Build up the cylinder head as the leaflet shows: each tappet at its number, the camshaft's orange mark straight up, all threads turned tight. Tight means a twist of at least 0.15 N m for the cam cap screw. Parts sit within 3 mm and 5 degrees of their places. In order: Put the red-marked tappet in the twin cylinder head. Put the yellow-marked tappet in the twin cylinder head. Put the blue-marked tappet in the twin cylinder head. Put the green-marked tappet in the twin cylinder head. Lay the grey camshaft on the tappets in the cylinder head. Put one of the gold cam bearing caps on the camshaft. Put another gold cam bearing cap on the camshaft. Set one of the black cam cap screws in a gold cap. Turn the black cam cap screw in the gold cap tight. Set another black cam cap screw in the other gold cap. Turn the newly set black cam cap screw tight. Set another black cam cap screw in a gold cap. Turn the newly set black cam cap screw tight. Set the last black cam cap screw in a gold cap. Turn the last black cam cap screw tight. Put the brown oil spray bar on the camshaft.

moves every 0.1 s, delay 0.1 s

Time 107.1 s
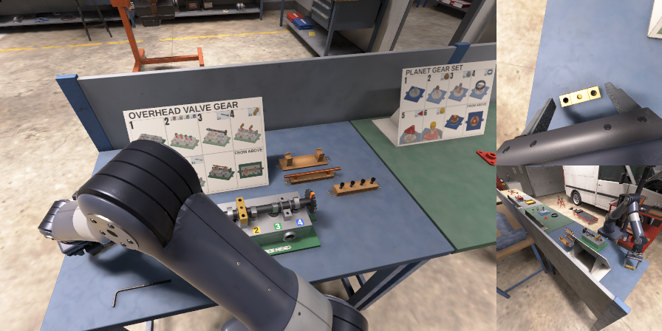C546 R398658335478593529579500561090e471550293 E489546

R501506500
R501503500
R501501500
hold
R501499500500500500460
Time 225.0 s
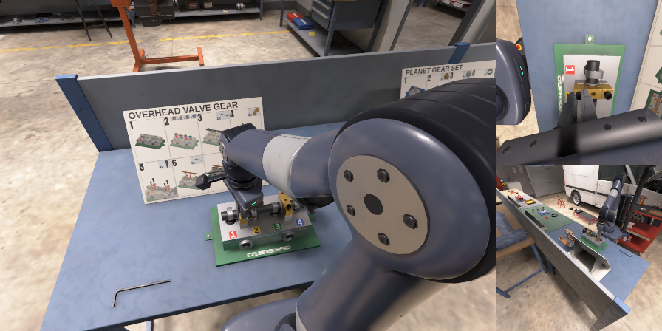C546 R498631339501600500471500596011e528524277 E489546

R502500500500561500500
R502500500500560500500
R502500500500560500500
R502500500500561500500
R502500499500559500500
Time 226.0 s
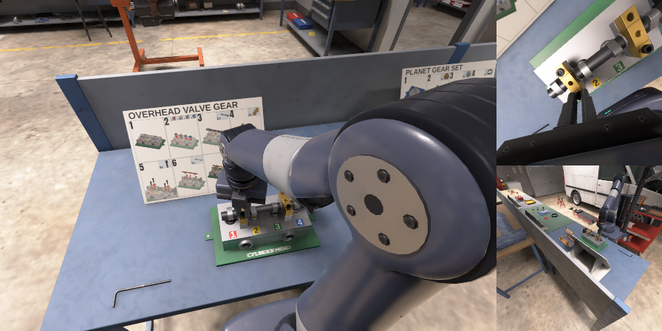C546 R498631339501600500593499462011e528524277 E489546

R501500499500560500500
R501500499500560500500
R501500499500561500500
R501500499500561500500
R501500500500560500500
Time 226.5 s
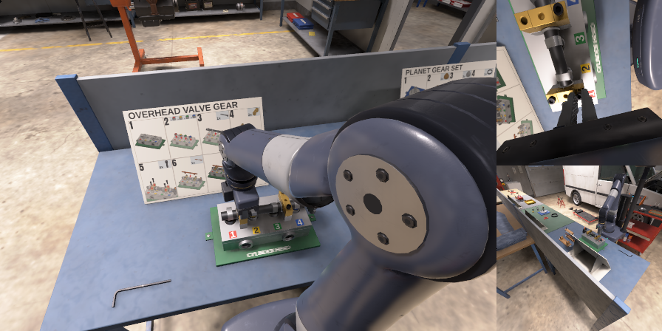C546 R498631339501600500517500401011e527524277 E489546

R501500500500551500510
R501500500500510500508
R501500500500465500500
R501500500500444500500
R501500500500440500500
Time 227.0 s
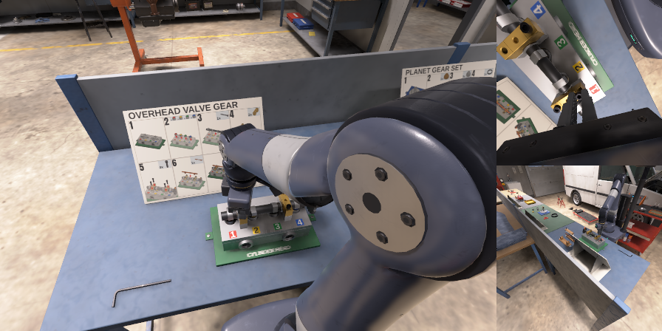C546 R498631339501600500510500400013e527524278 E489546

R501500500500439500500
R501499500500440500500
R501499500500440500500
R500500500500439500500
R500500500500440500500
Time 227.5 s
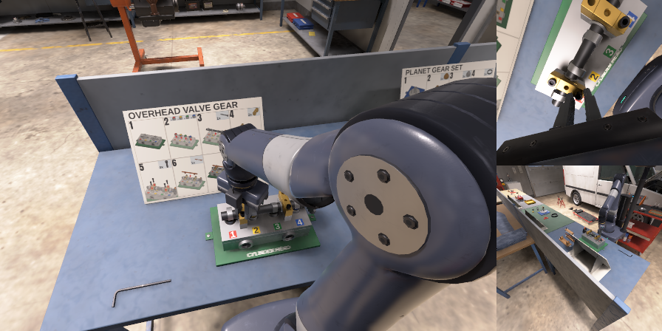C546 R498631339501600500594499467019e527524277 E489546

R501500500500441500500
R501500500500439500500
R501500499500440500500
R500499499500440500500
R500499500500439500500
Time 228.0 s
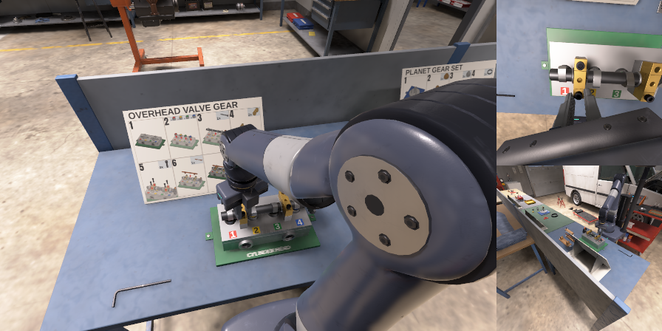C546 R498631339501600500571499571019e528524277 E489546

R501500500500440499500
R501500500500441499500
R500500500500441500500
R500500500500440500500
R501500500500439500500
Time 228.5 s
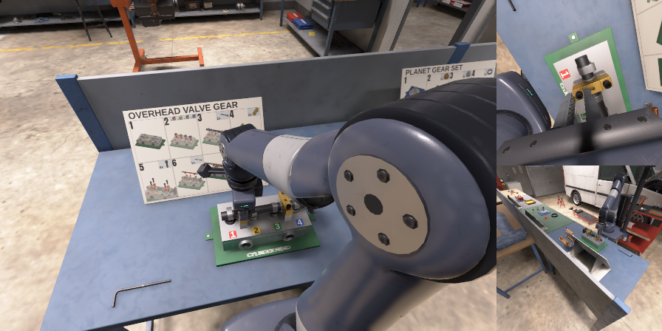C546 R498631339501600500479500598019e527524277 E489546

R501499500500439500500
R501499500500440500500
R501500500500441500500
R501500500500441500500
R500500500500444500500
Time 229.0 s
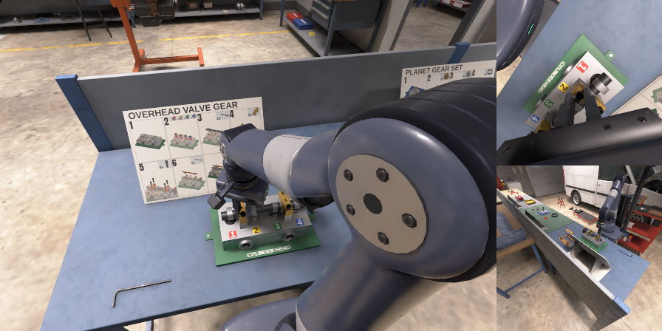C546 R498631339501600500403501523019e527524277 E489546

R500499500500464500500
R501500500500487500500
R501500500
hold
R500499500500504500481
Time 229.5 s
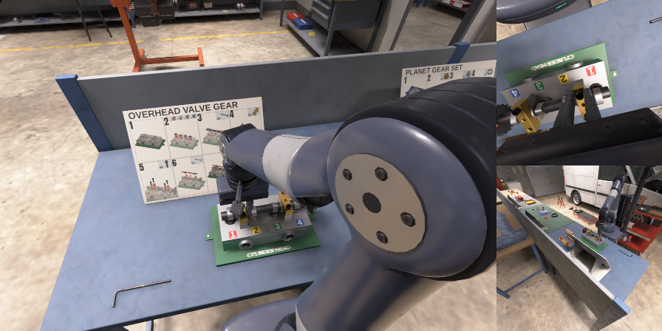C546 R498631339501600500402501480019e527524278 E489546

R501499500500525500500
R501500500500548500500
R501500500501559500500
R501500500501560500500
R501500500500561500500
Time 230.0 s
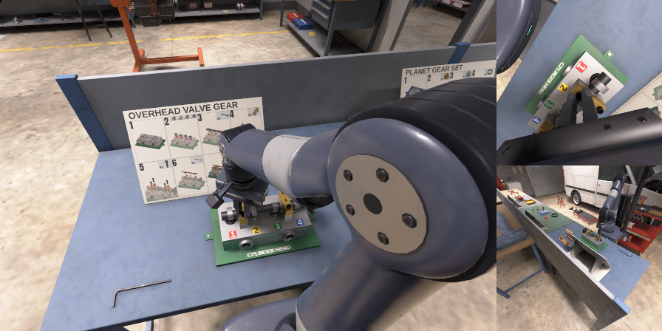C546 R498631339501600500412501548012e527524277 E489546

R501500500500559501500
R501500500500559501500
R501500500500560500500
R502500500500561500500
R502500500500561500500
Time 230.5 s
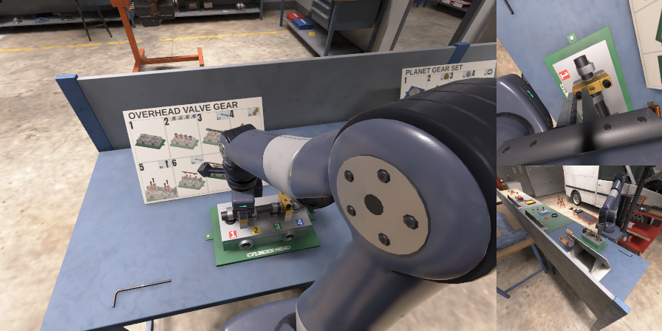C546 R498631339501600500515499599012e528524277 E489546

R502500500500561500500
R502500500500561500500
R501500500500561500500
R501500500500560500500
R501500500500559501500
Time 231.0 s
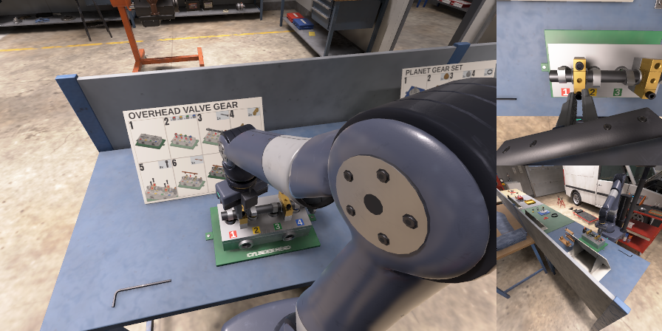C546 R498631339501600500596498529012e527524277 E489546

R502500500500561501500
R502500500500561500500
R502500500500560500500
R501500500500560500500
R501500500500560500500
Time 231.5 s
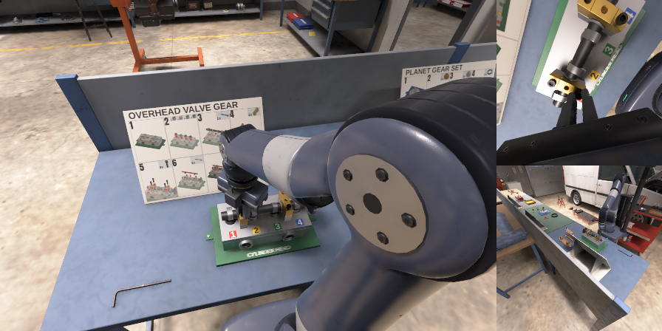C546 R498631339501600500574499433012e527524277 E489546

R501500500500559500500
R501500500500560500500
R501500500500560500500
R501500500500552500510
R501500500500511500507
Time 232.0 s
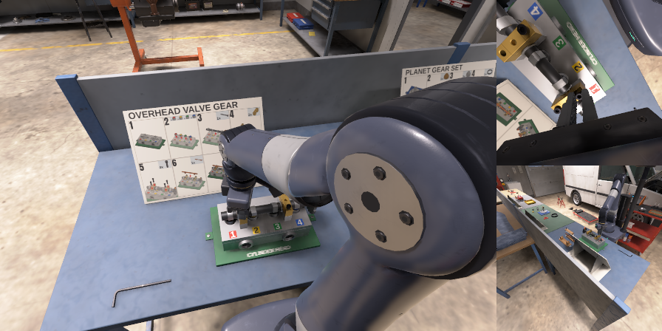C546 R498631339501600500474500403012e527524278 E489546

R501500500500466500500
R501500500500444500500
R501499499500440500500
R501499499500440500500
R500500500500440500500
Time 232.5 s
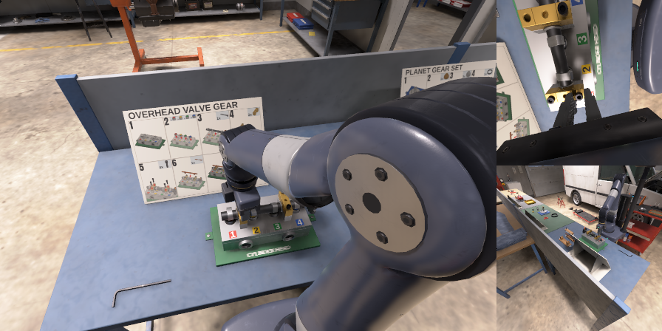C546 R498631339502600500552499415019e527524277 E489546

R500500500500439500500
R501500500500441500500
R501500500500440500500
R501500500500440500500
R501500500500440500500
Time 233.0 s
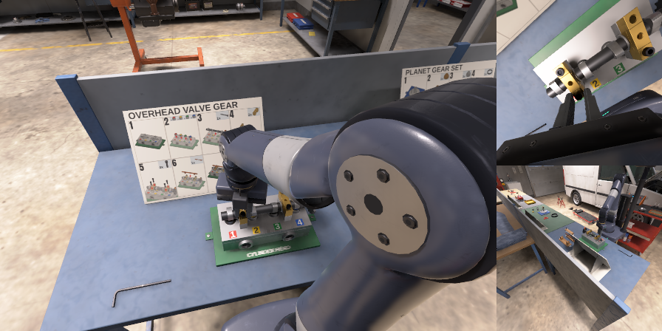C546 R498632339501600501600499510019e527524277 E489546

R501499500500439500500
R500499500500440499500
R500500500500440499500
R500500500500440500500
R501500500500440500500
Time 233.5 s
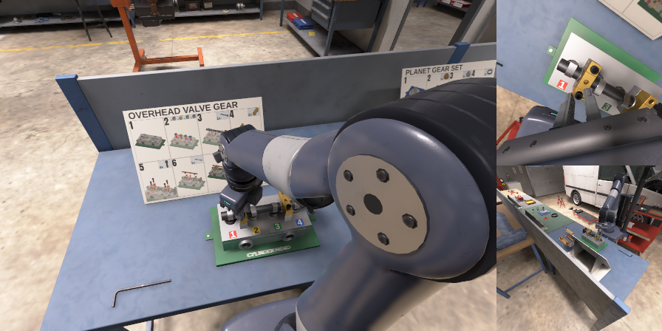C546 R498631339501600500534499594019e527524277 E489546

R501500499500439500500
R501500499500439500500
R501499500500441500500
R501499500500440499500
R500500500500440499500
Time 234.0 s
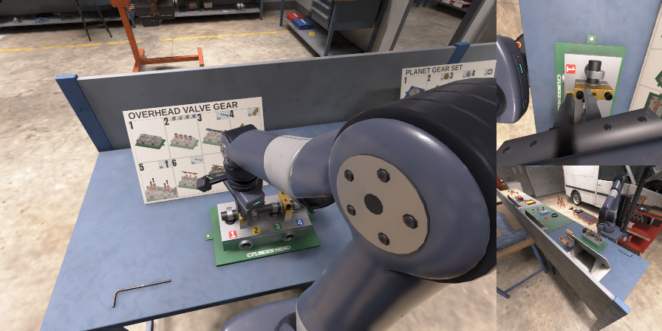C546 R498631339501600500438500578019e527524277 E489546

R500500500500440500500
R501500500500439500500
R501500500500443500500
R500500500500465500500
R500499500500488500500
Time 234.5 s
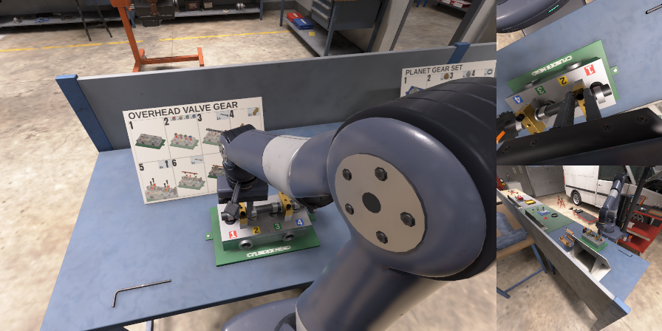C546 R498632339501600500402501482019e527524278 E489546

hold
hold
R501500500500525501481
R501500500500550501500
R501500500500559500500
